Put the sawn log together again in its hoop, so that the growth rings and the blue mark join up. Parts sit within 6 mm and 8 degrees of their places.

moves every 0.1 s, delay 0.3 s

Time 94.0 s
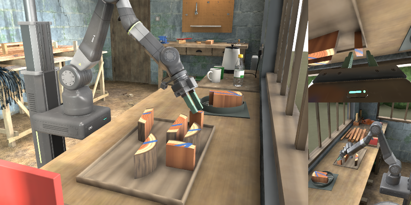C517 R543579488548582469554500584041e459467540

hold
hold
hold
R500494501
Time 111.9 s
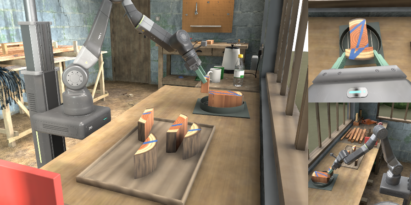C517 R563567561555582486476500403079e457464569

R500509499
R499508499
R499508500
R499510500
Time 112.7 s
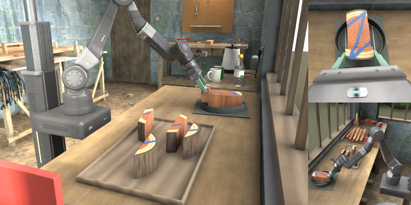C517 R564578561555582486476500403079e464468569

R499504500
hold
R498499499
hold
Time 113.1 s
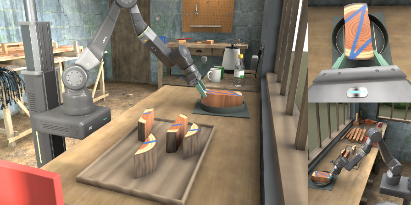C517 R564584561555582486476500403079e467471569

hold
R499499500500500500510
hold
hold
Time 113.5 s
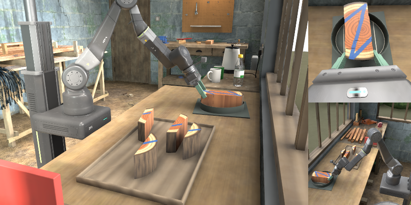C517 R563584561555582486476500403079e467471569

hold
R499492499
R499479499
R497468497500501500500
R493463493501503501500
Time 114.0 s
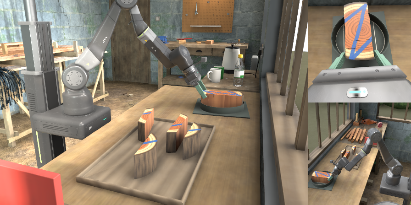C517 R564584561555582486476500403089e468471569

R487469485501507502500
R479481476501512504500
R472493467502516506500
R468498461503519507500
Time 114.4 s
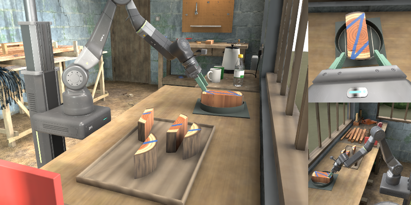C517 R562573560554583485474500404089e460466569

R465500458504520508500
R463501457505521508500
R463500458505521507500
R464500458505521506500
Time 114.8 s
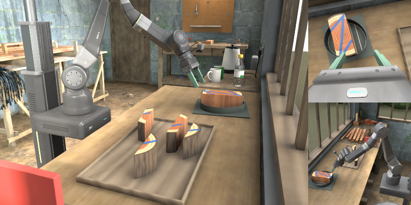C517 R550568545542588476450500413089e452461563

R464500458506521506500
R464500459507521506500
R464500460507521506500
R465500460507521505500
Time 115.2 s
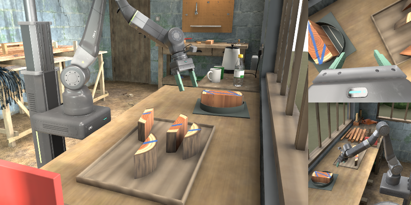C517 R537568529527593473429500429089e449460559

R465500460507521504500
R465500460507521503500
R465500461507521503500
R466501461508520502500
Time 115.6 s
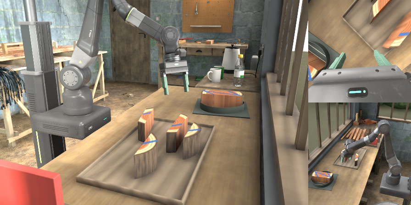C517 R522569511512597478411500455089e445458552

R467503462508520502500
R468503464508519501500
R473502469506517500500
R478501475505514500500
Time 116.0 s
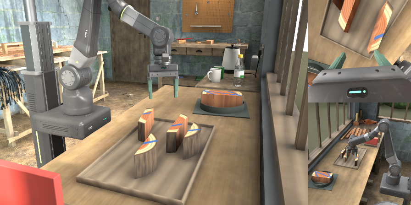C517 R506569492502599489401501488089e443459541

R484501482504510500500
R490501488502506500500
R494501494501503500500
R497500499
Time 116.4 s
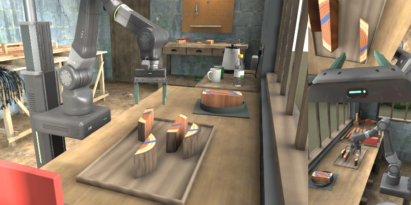C517 R496570481500600498400500509089e442459536

hold
hold
hold
hold
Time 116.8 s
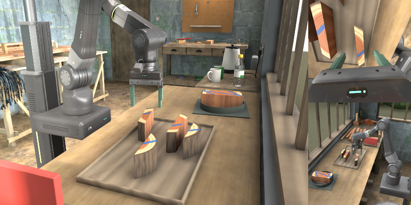C517 R493571477500600500401500515089e442460533

R500500502
hold
hold
hold
R499505501500500500460
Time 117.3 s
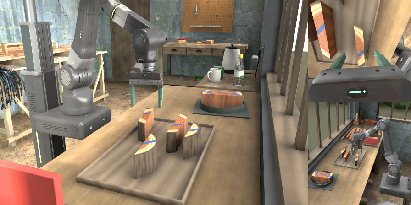C517 R494571477500600500401500515089e442460533

R498512501500500500460
R497515501500500500460
R498515501
R498513501500500500475
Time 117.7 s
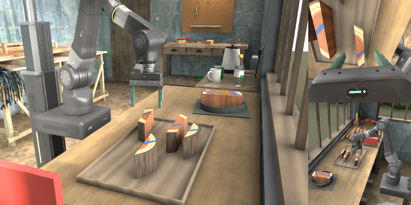C517 R493574478500600500401500515089e443460533

R499510501
R499507500
R500504500
R499502501
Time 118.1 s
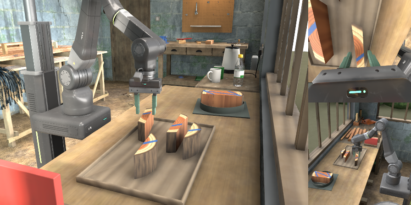C517 R493579478500600501401500515049e445462531

R499500501
hold
hold
hold
